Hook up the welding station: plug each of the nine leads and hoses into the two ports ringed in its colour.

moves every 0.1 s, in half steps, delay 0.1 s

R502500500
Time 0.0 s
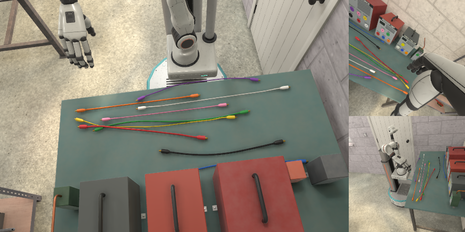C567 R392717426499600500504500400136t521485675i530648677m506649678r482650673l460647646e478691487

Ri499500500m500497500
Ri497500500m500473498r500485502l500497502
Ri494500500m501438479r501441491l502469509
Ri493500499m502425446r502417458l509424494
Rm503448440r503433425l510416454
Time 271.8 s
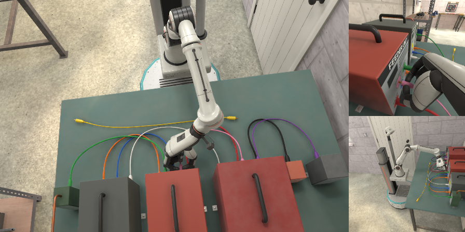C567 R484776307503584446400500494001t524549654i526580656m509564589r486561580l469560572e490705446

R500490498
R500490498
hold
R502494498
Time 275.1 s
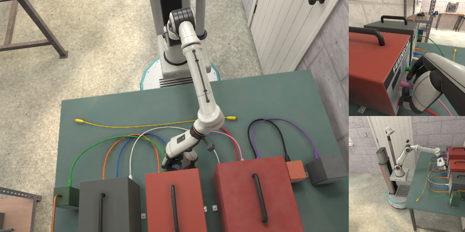C567 R485774306503584446400500494012t524543654i525591656m509561602r486557587l470555580e490705446

R528476556506476499500i500501500r500500503
R540492562506468501500r500501502l501500502
R544504562506466501500r500501502l501499501
R544512562508464501500r500501502
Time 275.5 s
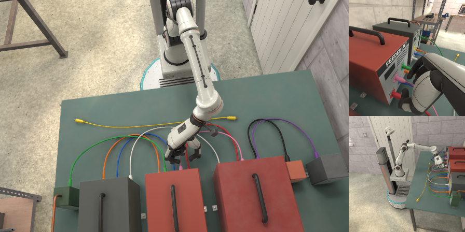C567 R491769316511586450403500477019t524538654i524595657m509561605r486556592l469556584e488698458

R542512558508464501500
R544510556508464503500
R544510556508464503500
R542510556508464503500
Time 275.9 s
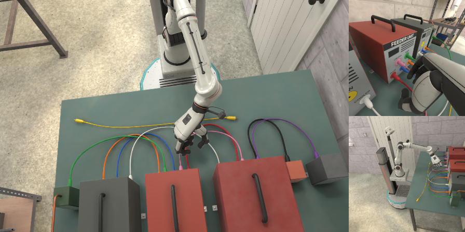C567 R503772331522589460414499449019t524538654i524595657m509561605r486557594l470555584e484693474

R540510554506464503500
R542510554506464503500
R542510554506464503500
R542508554507464505500
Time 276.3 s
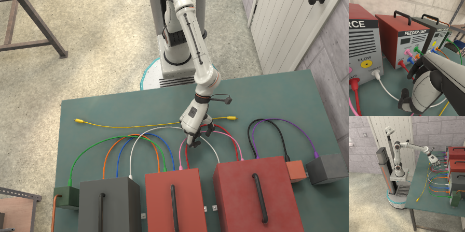C567 R513775343528592472431499428019t524538654i524595657m509561605r486557594l470555584e482691484

R544510554507464505500
R544510554505464506500
R544512554505464506500
R544510554505464506500
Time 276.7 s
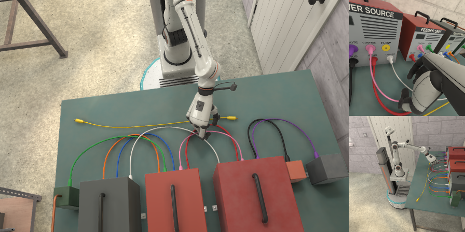C567 R521777354529594481450498413019t524538654i524595657m509561605r486557594l470555584e480691490

R544510554505464506500
R548510558505464506500
R548514558505466506500
R541518550502468504500
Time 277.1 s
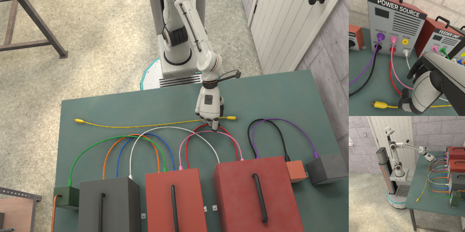C567 R533781368527596492478498402019t524538654i524595657m509561605r486557594l470555584e477691497

R534526543502474504500
R523532528502482502500
R509532511502490500500
R500522502
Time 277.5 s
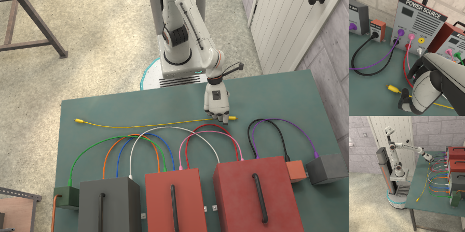C567 R539787376524597497495499400019t524538654i524595657m509561605r486557594l470555584e476691497

hold
R498500500
hold
hold
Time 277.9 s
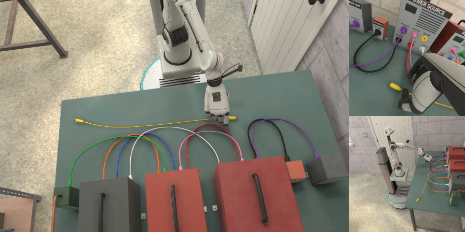C567 R539789376525597498496499400019t524538654i524595657m509561605r486557594l470555584e477691497

hold
R506506501500506496500
R514514501499512490500
R520522500498518484500
R522526502496520482500
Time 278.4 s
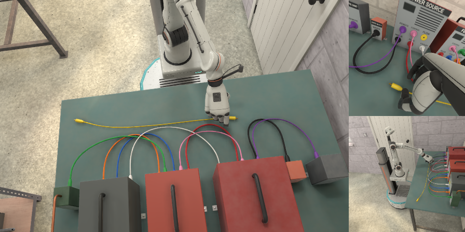C567 R542791376529595496490499401019t524538654i524595657m509561605r486557594l470555584e477691495

R518526502496516484500
R512524503497512488500t500503501i500497500
R510522501499510492500t500508501i501491500
R510522501499508492500t500501500i500499499
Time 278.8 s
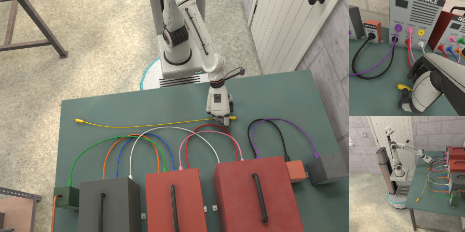C567 R546796376538592491479499402018t524539654i524594657m509561605r486557594l470555584e478691494

R506526501499506494500t501504498i501496498m500500498r500501498l500500498
R502528502t500501500i500495500m500501500r500501500l501500500
R500518500t500502500i500496501l500500501
Rt500503501i500496501r500500501
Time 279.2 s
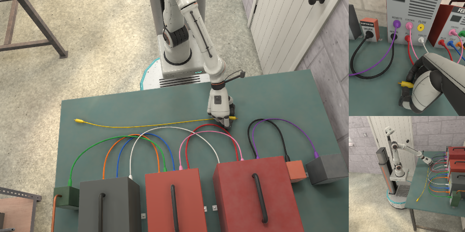C567 R548802376541591489475500403009t524544654i525588656m509561604r486557593l470555583e480691491

Rt500503500m500500501
Rt500504500i501495500
Rt500504500i501495500
Ri500498500
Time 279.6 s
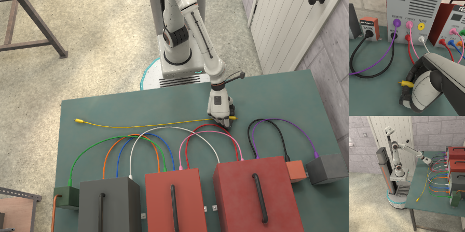C567 R548803376541590489475500403004t525548654i526583657m509562605r486557594l470555585e480691490

Rt500502498i500497498m500500499r500500499l501500499
Rt501507496i501493495m500500496r500500496l501501496
Rt501508496i502491495m500500495
Rt500504498i501495498m500500495r500500496l501501496
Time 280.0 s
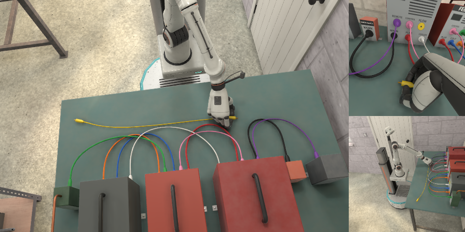C567 R548803376541591489475500403002t525549654i526582656m509562603r486557592l470556583e480691490

Rt500503499i500497499m500500495r500500496l501501496
Rm500500496r500500496
Rt500505499i501495499m500500496r499501496l500501497
Rm500500496r499501496l500501497
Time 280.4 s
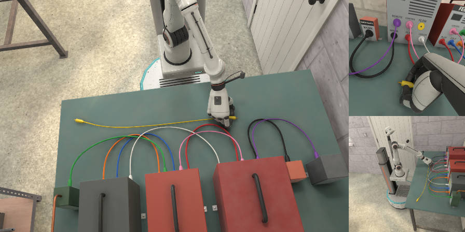C567 R548803376541591489475500403002t525548654i526582656m509562597r486557587l470557578e480691490

Ri501495498m500500496r500501496l500501497
Rm500500496r500501496l500501497
hold
R498500498m500502498r499502498l500501498
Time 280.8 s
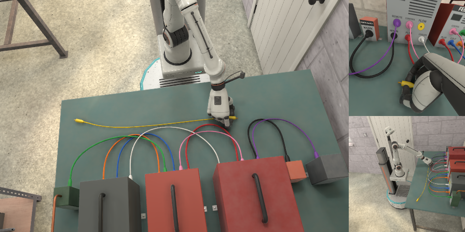C567 R548803376541591489475499403002t525549654i526581657m509562592r486558582l470559574e480691490

hold
hold
Rt501506498i501495498r500502499
Rt501507497i501493497
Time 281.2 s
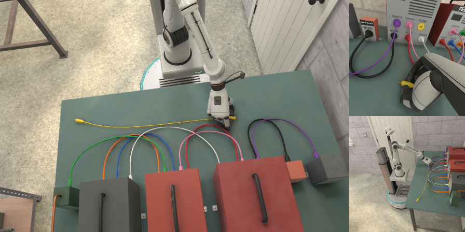C567 R548803375541591489475499403003t525549654i526581656m509564590r486560580l469560572e480691490

R498488500498502500500t501509496i501492496
R498468498t500505498i501495498m500500499
R497446486500504498500
R492432463500510498500t500506498
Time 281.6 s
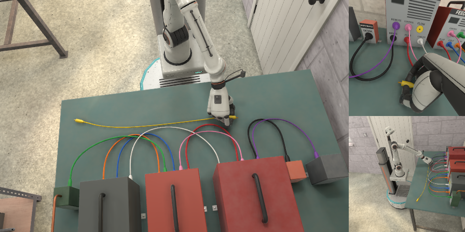C567 R547796374541590487473499404003t525549654i526581657m509564589r486561579l469560572e479691493

R488436443500518498500
R485448431500528498500t501507497i501493496
R483460431500534498500t501508497i501492496
R484470443498536498500t501509496i501491495
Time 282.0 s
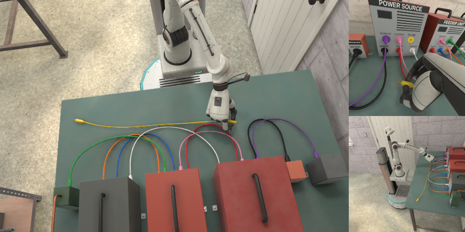C567 R545786362540590481458500409002t525549654i526581657m509564589r486561579l469560572e481691490

R487474451496538496500t501510496i502490495
R488476457496538496500t501511495i502489494
R488478461496538498500
R488480463496538498500t501512495
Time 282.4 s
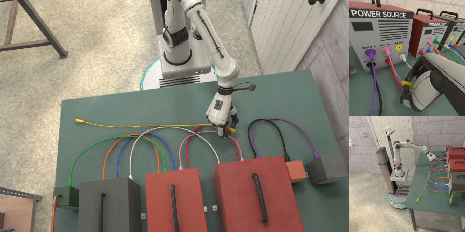C567 R542780351536588470435501424002t525549654i526581656m509564589r486561579l469560572e485692483

R488480461496538498500i502489495
R486480461496536498500
R488480463496536498500
R488480463496538498500
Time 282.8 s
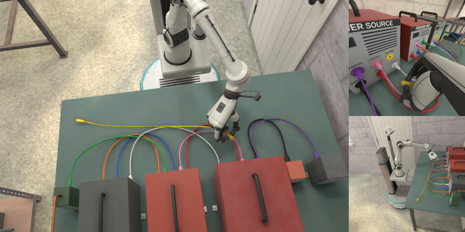C567 R538776342528587459417501445002t525550654i526581657m509564589r486561579l469560572e491694475

R486482461496538500500
R484484459496536500500
R484486459496536500500
R484490457496536500500
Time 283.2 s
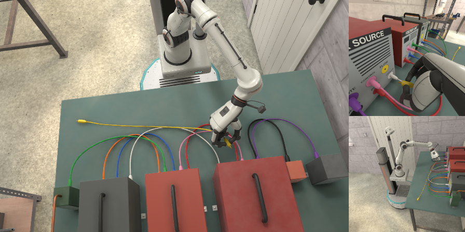C567 R535772333516586451405501470002t525550654i526581657m509564589r486561579l469560572e498698464

R486500459496532500500
R488510463496528500500
R493518469496522498500
R498522476496514500500
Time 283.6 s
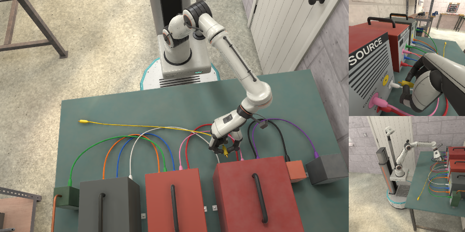C567 R532774323503584446400501495002t525550654i526581657m509564589r486561579l469560572e507708449

R499516486498506500500
R500506496t501510496i502490495
Rt501506498i501493497
Rt501505498i501495498
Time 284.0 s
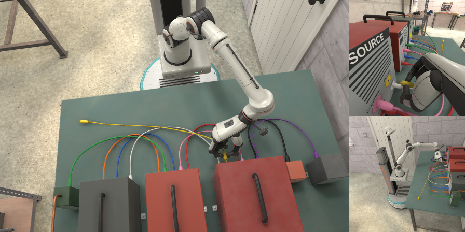C567 R532776321502584446400501498002t525549654i526581657m509564589r486561579l469560572e508710447

R498498500500500500500
hold
Ri501494497
hold
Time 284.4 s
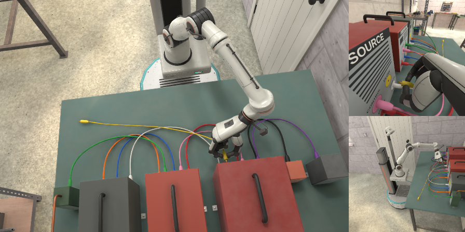C567 R532776321502584446400501498002t525549655i526581657m509564589r486561579l469560572e509710447

R498496502
R498496504
R496496504
hold
hold
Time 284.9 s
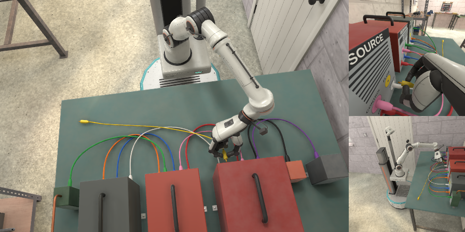C567 R532776321502584446400501498002t525549655i526581657m509564589r486561579l469560572e508710447

hold
R502500482
R505502465
R504502463
R501500472500500500500t500507497i501493496
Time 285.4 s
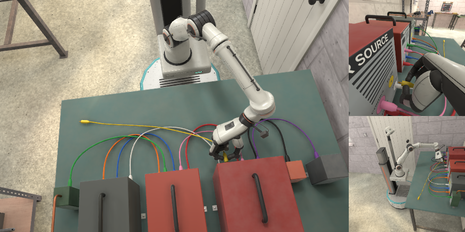C567 R532776317502584446400500498002t525549655i526581657m509564589r486561579l469560572e510713444

R500496482t501508497i502492496
R499498490t500506498i501494497
R500496496
R500498496
